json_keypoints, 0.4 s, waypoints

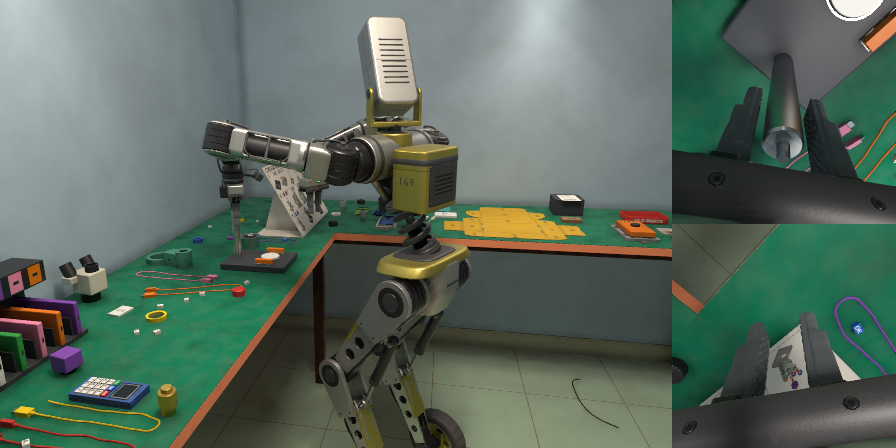R 473 -115 116, 0 0 -100, 0 100 0, 26. L 485 229 144, 0 0 -100, -87 50 0, 34. Base. Camera -784 1147 540, 65 -71 -26, -74 -67 -1
{"right": {"points": [473.2, -114.6, 236.5, 473.1, -137.4, 116.5, 473.3, -91.7, 116.5]}, "left": {"points": [485.2, 228.8, 263.7, 461.2, 242.4, 143.8, 508.4, 215.3, 143.6]}, "base": [0.0, 0.0, 0.000]}

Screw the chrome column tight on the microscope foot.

{"right": {"points": [473.3, -114.6, 235.9, 473.1, -136.9, 115.8, 472.9, -91.2, 116.0]}, "left": {"points": [485.8, 229.0, 263.6, 463.7, 228.9, 143.7, 507.4, 229.3, 143.6]}, "base": [-0.1, 0.0, 0.000]}
